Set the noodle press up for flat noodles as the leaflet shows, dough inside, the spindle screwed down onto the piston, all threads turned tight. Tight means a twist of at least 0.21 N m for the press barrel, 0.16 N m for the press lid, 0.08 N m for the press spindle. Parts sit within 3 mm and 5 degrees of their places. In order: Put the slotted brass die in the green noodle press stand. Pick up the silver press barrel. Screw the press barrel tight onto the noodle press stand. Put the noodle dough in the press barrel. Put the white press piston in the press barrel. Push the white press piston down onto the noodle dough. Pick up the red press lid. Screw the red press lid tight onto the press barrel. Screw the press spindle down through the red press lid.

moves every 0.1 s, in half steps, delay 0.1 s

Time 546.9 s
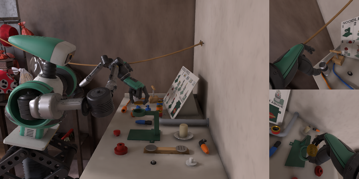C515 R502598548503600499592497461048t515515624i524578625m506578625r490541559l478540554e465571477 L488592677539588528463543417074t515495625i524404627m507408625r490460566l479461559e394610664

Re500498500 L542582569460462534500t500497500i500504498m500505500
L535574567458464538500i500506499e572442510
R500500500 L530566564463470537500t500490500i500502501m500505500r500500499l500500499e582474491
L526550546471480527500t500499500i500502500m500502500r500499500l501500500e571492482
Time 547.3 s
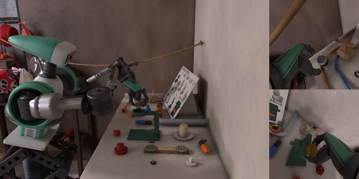C515 R502599549502600499592498460048t515515624i524578625m506578625r490541559l478540554e465571477 L495609691508599508480509402063t515491625i523411626m506414625r490460566l479461559e409600665

L520534527483488517500t500498500i500502500m500502500r500499500l501500500
L510516512492496506500t500489499i500509499m500507499r500500498l500500498
Lt500502500i500500499m500499500r500501500l499500500
L500498500500500500500i501500500m500498500l500500501
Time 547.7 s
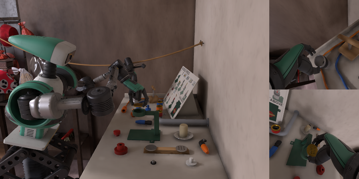C515 R502599549502600499592498460048t515515624i524578625m506578625r490541559l478540554e465571477 L497615694500600500485500401051t515484624i523417625m506419625r490460565l479461558e415600663

Lt500508500i500498500m500496500r500500501
hold
Lm500499500
R502508499e499494496
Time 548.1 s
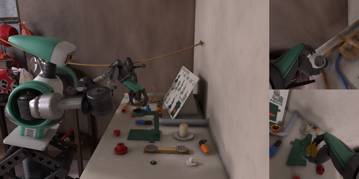C515 R502599549502600499592498460048t515515624i524578625m506578625r490541559l478540554e465571477 L498614694500600500485500401062t515492625i523415625m506415625r490460566l479461560e415600663

R504522499e498488494
R503524500e498488494
R500518500t501505500m500497500e499490498
R499510498t500502500i500499500m500499500e499490498
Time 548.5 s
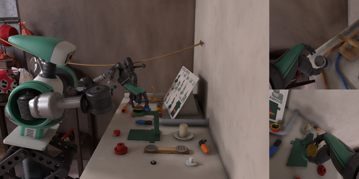C515 R502603549502600499592498460048t515515624i524578625m506578625r490541559l478540554e464569475 L498614694500600500485500401062t515492625i523415625m506414625r490460566l479461560e415600663

R499504498t500499500i500501500m500501500e499490498
R499502498e499490498
Rt500498500i500502500m500502500
Rt500496500i500504500m500504500r500500502l500500502
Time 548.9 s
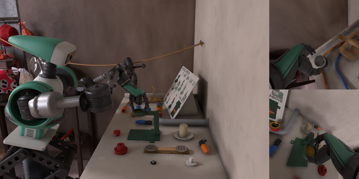C515 R502604548502600499592498460051t515514624i524579626m506579625r490541559l478540554e464567475 L498614694500600500485500401062t515492625i523415625m506414625r490460566l479461560e416600663

Ri500504500l500500503
Rl500500503 L500500500t500499500i500501500m500501500
R500492500r500500502 L503510500
R500484500l500500502e497480503 L508520501i500502500
